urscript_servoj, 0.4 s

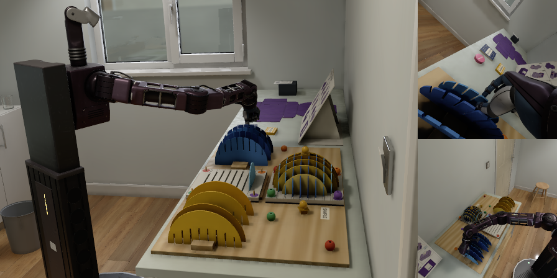R joints 71 49 -67 55 93 -61 -34, 613 -338 110, -5 -3 -100, 84 54 -6, 3, tips 18 27 104, 17 52 105, 5 33 54, -8 32 49, -18 32 46. Torso joints 692. Base. Camera -858 -1655 683, 65 70 -30, 72 -70 -6
servoj([1.2423, 0.8602, -1.1636, 0.9575, 1.6209, -1.0694, -0.5973])
rq_move(245)
set_thumb([0.018, 0.027, 0.104])
set_index([0.017, 0.052, 0.105])
set_middle([0.005, 0.033, 0.054])
set_ring([-0.008, 0.032, 0.049])
set_little([-0.018, 0.032, 0.046])
set_torso([0.692])
set_base([0.000, 0.000, 0.0000])

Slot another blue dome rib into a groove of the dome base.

servoj([1.2382, 0.8643, -1.1598, 0.9618, 1.6242, -1.0629, -0.6004])
rq_move(255)
set_thumb([0.018, 0.034, 0.104])
set_index([0.017, 0.044, 0.104])
set_base([0.000, 0.000, 0.0001])
